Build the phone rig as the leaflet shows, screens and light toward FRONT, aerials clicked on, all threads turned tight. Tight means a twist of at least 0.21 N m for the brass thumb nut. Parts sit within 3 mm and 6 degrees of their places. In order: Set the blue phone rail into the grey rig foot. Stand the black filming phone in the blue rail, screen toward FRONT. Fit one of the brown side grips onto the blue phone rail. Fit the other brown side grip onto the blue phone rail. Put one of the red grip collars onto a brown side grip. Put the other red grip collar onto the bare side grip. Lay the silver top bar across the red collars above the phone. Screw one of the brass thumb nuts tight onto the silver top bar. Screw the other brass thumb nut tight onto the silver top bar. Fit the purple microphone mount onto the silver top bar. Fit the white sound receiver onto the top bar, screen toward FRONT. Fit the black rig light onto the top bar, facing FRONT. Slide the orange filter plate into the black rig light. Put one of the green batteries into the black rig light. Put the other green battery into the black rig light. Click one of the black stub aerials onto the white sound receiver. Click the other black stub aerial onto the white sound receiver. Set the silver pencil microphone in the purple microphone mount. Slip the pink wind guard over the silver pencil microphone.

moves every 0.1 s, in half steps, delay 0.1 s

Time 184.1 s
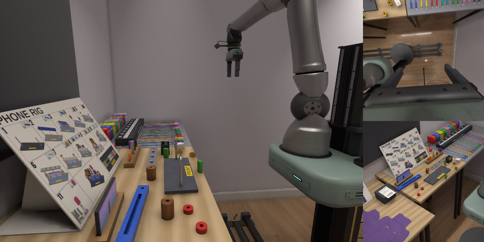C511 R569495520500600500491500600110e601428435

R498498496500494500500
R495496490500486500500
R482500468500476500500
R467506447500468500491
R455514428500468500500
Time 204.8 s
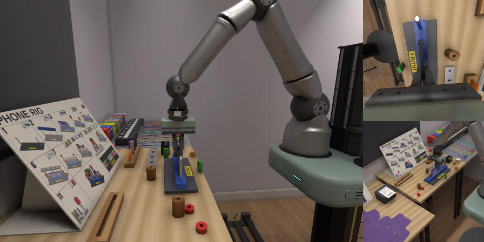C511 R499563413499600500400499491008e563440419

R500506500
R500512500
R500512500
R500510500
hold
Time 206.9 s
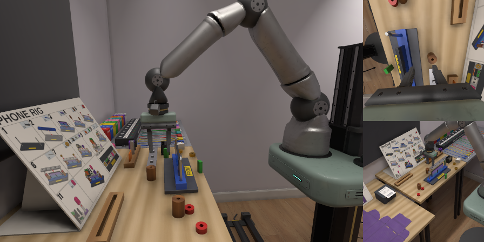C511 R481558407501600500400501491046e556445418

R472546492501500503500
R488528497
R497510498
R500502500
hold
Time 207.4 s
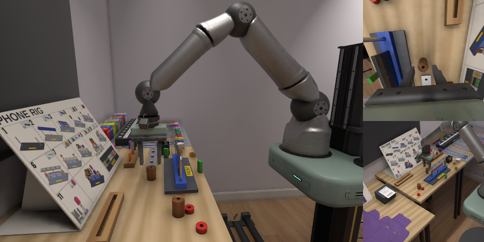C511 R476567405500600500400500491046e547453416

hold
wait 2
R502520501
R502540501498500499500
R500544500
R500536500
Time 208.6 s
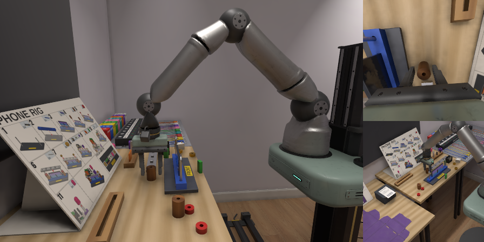C511 R476576406500600499400500491046e543457416

R500500500500500500469
hold
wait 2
R500490500500504500500
R501478503500508500500
R505466510500518500500e520480491
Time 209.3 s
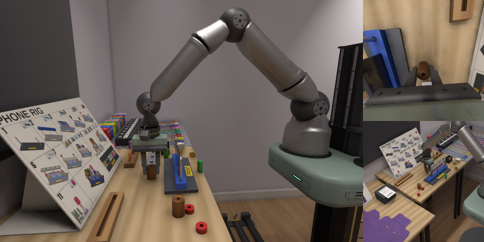C511 R476575406500600499400500493031e543457416

R513458520500528500500e528474494
R520448532501532498500
R526440545501532498500
R533438553500534500500
R536438560500534500500
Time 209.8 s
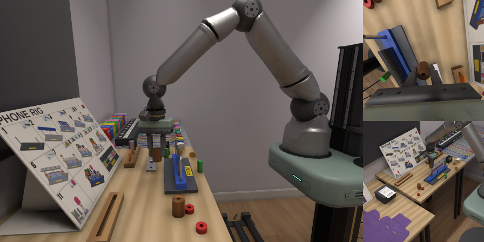C511 R481561414500600500402500520031e552449417

R537440561500532500500
R539444562501532498500
R537452561501534498500
R533462556500534500500
R530476547500534500500
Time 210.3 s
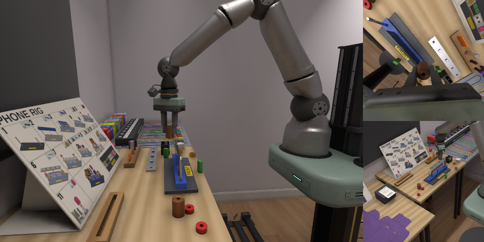C511 R491546431500600500414500551031e566439422

R523488538501532498500
R513500525501528498500
R507508511500522500500
R504510505500512500500
R502506501500506500500
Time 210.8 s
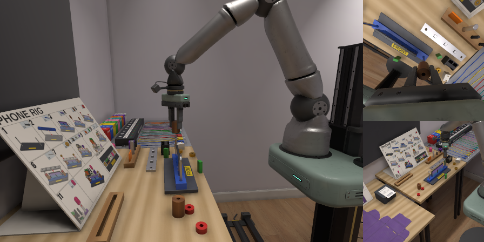C511 R496544439500600500430500571031e570436423

hold
hold
hold
R497508501
R497518501
R498518499
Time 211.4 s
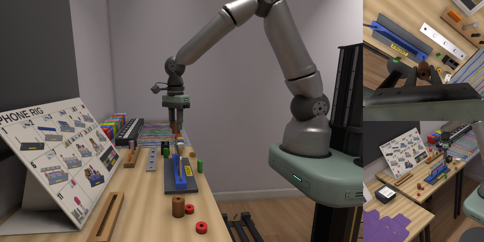C511 R496545439500600500431500572031e570437423

R500514500
R500516500
R500520500500498500500
R500518500500488500500
R500512500500474500500
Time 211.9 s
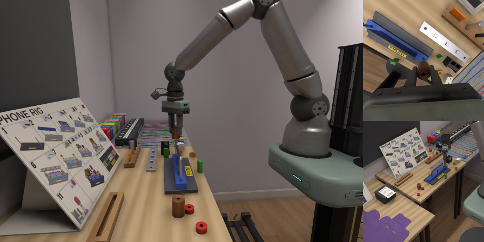C511 R496551439500600500431500572031e567438424

R500508500500442500500
R500504500500410500500
R502502501500398500500
R500502500499404502500
R500500500499440502500
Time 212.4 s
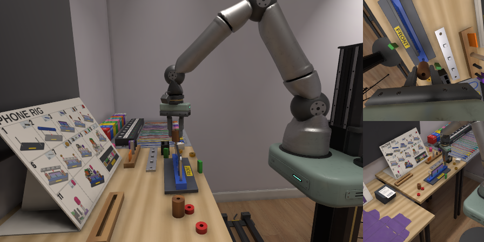C511 R496553439500600500401500517031e566439428

R500500500500480500500
hold
hold
R500518500500500500500
R500538500
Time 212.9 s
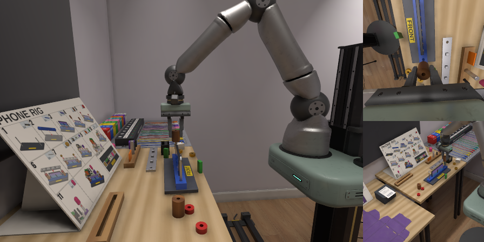C511 R496553439500600500400500490031e567439430

R500552500
R500554500
R500546500
R500532500
R500516500
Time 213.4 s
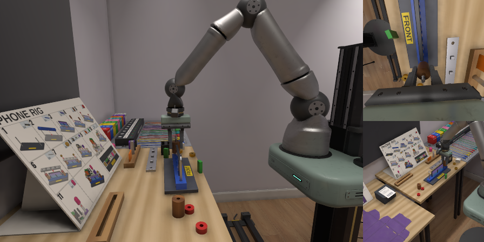C511 R496566439500600500400500490031e560443431

hold
hold
R500500500500500500510
R500500500500500500509
hold
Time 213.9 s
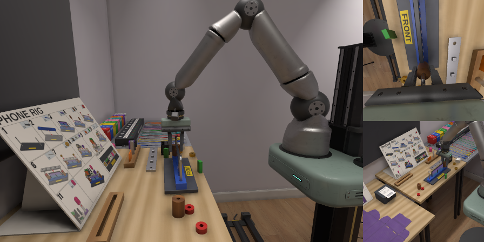C511 R496568439500600500400500490041e558444431

hold
R500498500
R500482500e510492492
R500464500e519484488
R501454494
R501454484
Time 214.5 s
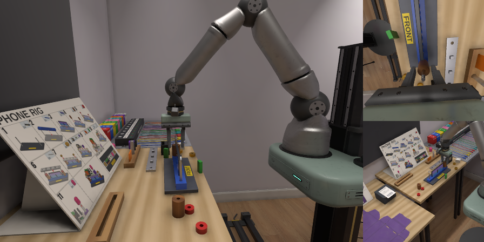C511 R496562439500600500400500490040e561442430

R501458453
R502464428500500500503
R504470411
R504476403
R502480398
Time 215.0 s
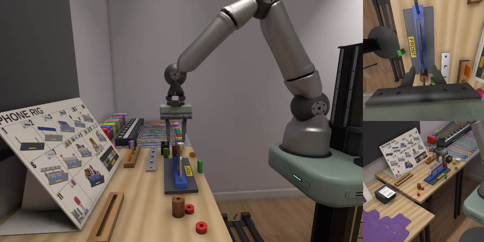C511 R497552421500600500400500490043e568438424

R502484398500500500503
R504488399
R505492397
R503498396
R502504398
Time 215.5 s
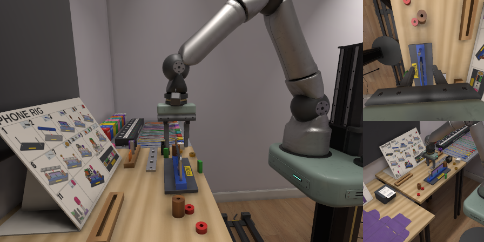C511 R498548393500600500400500490046e569437414

R504514399
R503524401
R503540408
R503554419
R502560444
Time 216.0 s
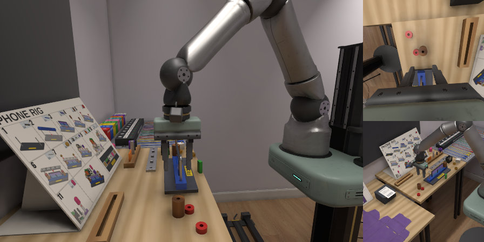C511 R499556366500600500400500490046e564442403

R502560471
R500540488
R499518497
R500504500
hold
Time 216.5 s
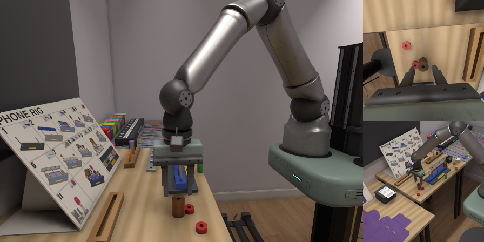C511 R499567360500600500400500490046e558449396

hold
R500520500e494510491
R502540501499502497500e485518486
R502546501
R499536502
R500522500
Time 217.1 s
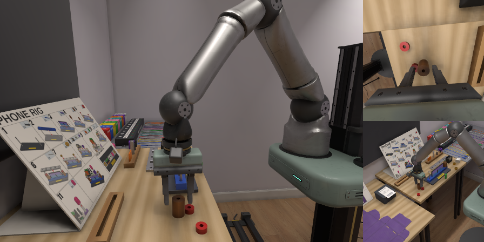C511 R500573360501600500400501491046e555452394

hold
hold
R500500500500500500460
R500500500500500500460
R500500500500500500468
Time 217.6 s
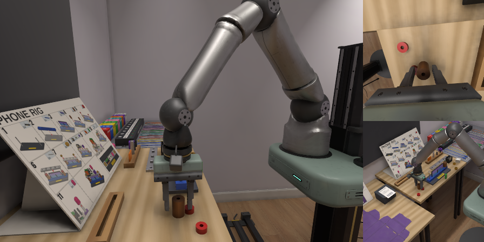C511 R500576360501600500400501491032e553453393

hold
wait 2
R500478500500502500500
R500454504500508500500
R502430520500528500500
R503416537500546500500
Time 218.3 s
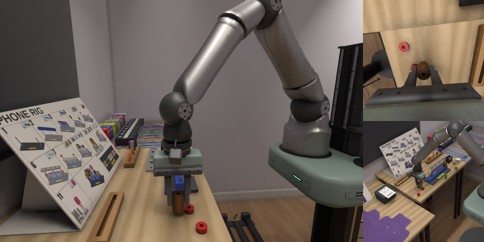C511 R500571360501600500400501494031e556451395

R504412554500552500500
R504416566501550498500
R503424575501552498500
R505436576502554501500
R504464566500556500500
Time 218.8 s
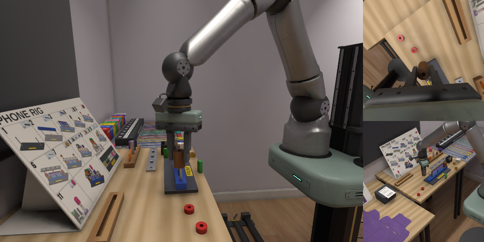C511 R500548376501600499409501540031e570439404

R503492552501552498500
R499506528501536498500
R500508507500518500500
R500506500
hold
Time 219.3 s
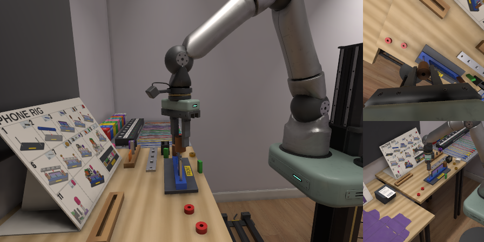C511 R501545387501600499431501572031e574436407

hold
R500510500
R500518500502500501500
R500518500
R500514500
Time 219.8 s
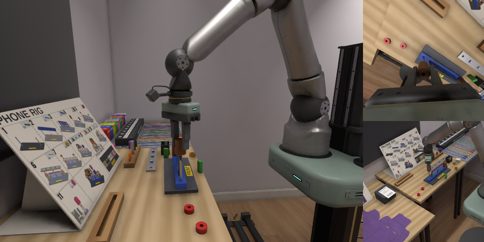C511 R501547387500600500431500573031e573437406

R500516500
R500520500500498500500
R500518500500490500500
R500512500500476500500
R500510500500442500500
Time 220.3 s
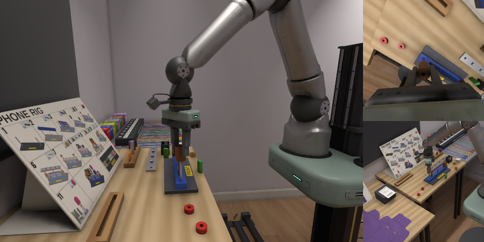C511 R501551387500600500429500570031e571438406

R500510500501410498500
R502512501501396498500
R502512501500400500500
R501510503500438500500
R500500500500478500500
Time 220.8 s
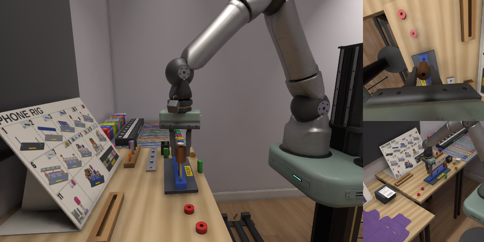C511 R501553387500600500400500500031e568438410

hold
hold
R500518500
R500538500
R500552500e475516484
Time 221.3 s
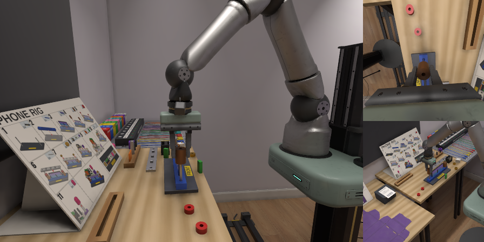C511 R501554387500600500400500490031e567439411

R500554500
R500546500
R500532500
R500516500
hold
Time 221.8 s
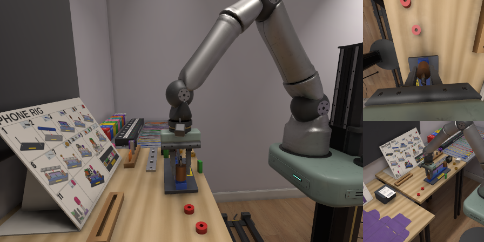C511 R501567387500600500400500490031e560443408

hold
R500500500500500500510
R500500500500500500509
hold
hold
R500496500
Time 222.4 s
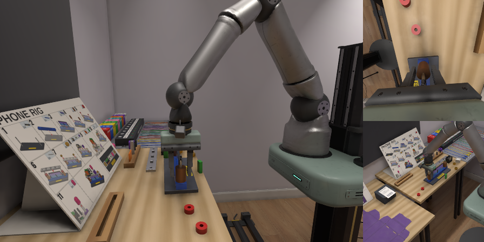C511 R501568387500600500400500490040e560444407

R500480500
R501462498
R501454494
R503458483
R509480456
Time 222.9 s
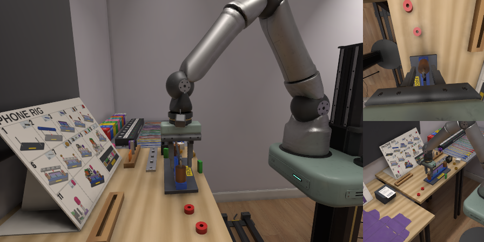C511 R501560386500600500400500490040e564441409

R514508431
R516538421
R516556421
R513562433
R510558454
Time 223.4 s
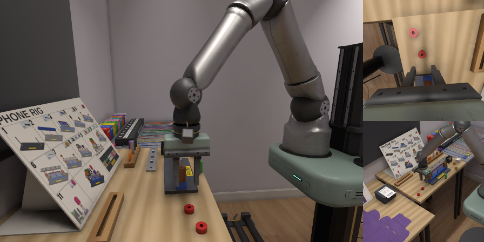C511 R505567367501600501400501490040e562444400

R505540477
R501520494
R500506500
hold
hold
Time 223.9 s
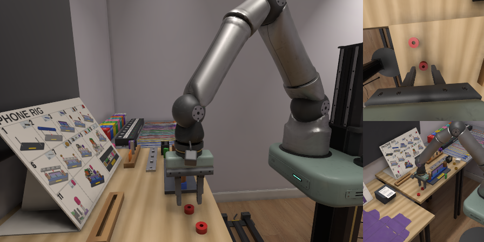C511 R506575362500600500400500490040e558449395

hold
R500512500
R502522501
R502524501500502500500
R500520500
R498512499
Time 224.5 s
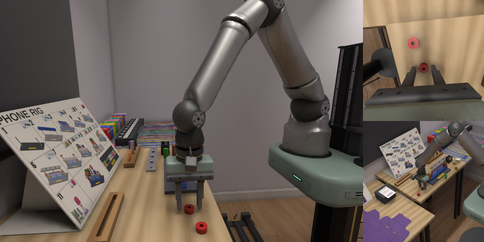C511 R507578362500600500400500491040e556451394

R500504500
hold
R500500500499500502460
hold
hold
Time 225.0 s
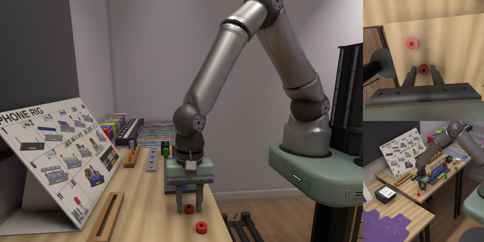C511 R506580362500600500400500491025e555451393

hold
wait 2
R499478502500506500500
R500454504500516500500
R498430518501530498500
R493412531501540498500
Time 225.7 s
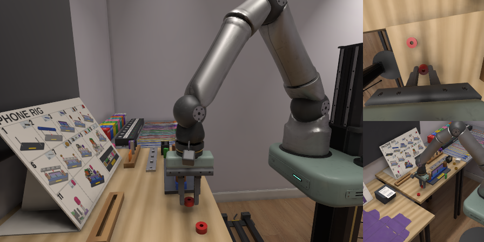C511 R506573363500600500400500500025e558449395

R489406548500546500500
R488412561500550500500
R485426573500556500500
R485442578500560500500
R488470561501556498500
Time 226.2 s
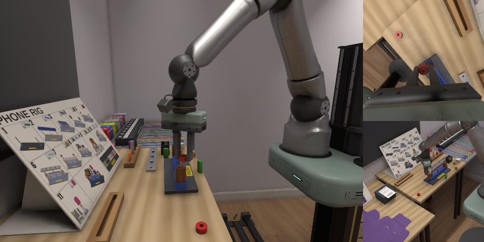C511 R503550379499600500412500547025e571438404

R492496540501548498500
R495508520500532500500
R499508506500516500500
hold
hold
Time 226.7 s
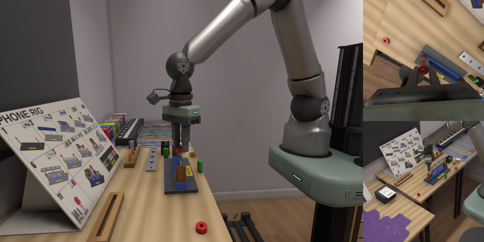C511 R501548387500600500432500573025e572437406

hold
R500508500e498504492
R500518500500498500500
R498518499
R498516499
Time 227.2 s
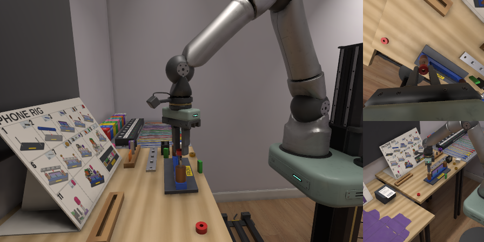C511 R501551387500600500431500572025e572438404

R500516500
R502518501499498502500
R500518500499490502500
R500514500500476500500
R500508500500442500500
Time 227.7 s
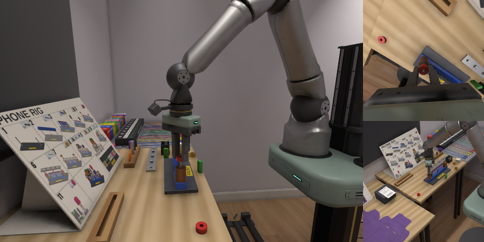C511 R501556387500600500427500568025e569439404

R500504500500410500500
R500502500500398500500
R498500499500402500500
R498500499500440500500
R500500500500480500500
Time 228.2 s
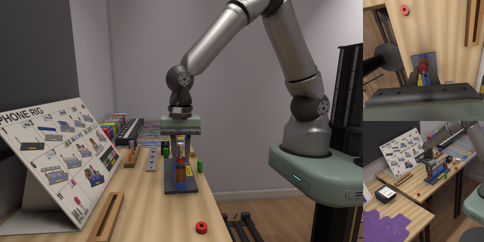C511 R501556387500600500400500494025e567439409

hold
hold
R499508502
R500518500
R500520500
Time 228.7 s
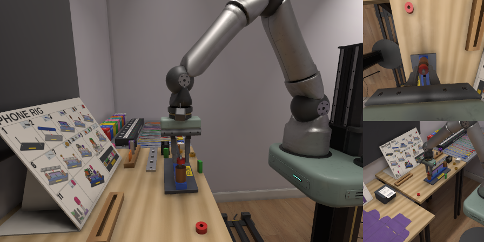C511 R501558387500600500401500490025e566440410

R500516500
hold
R500502500
hold
hold
R500500500500500500510
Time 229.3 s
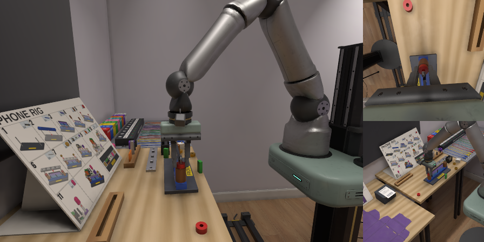C511 R501561387500600500400500490025e564441409

R500500500500500500509
hold
hold
R500490500
R500474500
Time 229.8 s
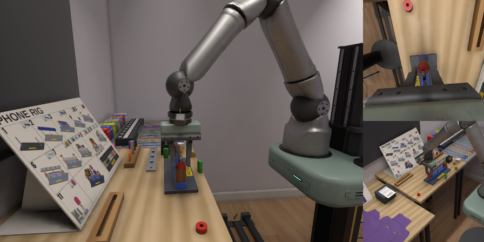C511 R501560387500600500401500490034e564441409

R502458497
R504448490
R506458471500500500503
R514482447
R519508427
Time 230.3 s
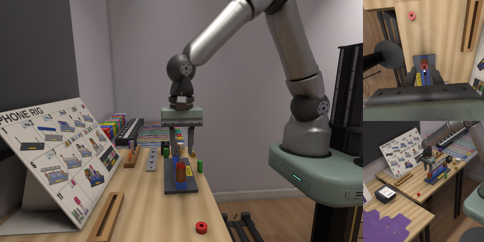C511 R502550382500600499400500490037e570438410

R523528418
R522542415500500500503
R523550418e483524447
R521556421e481528443
R521560424e476532447
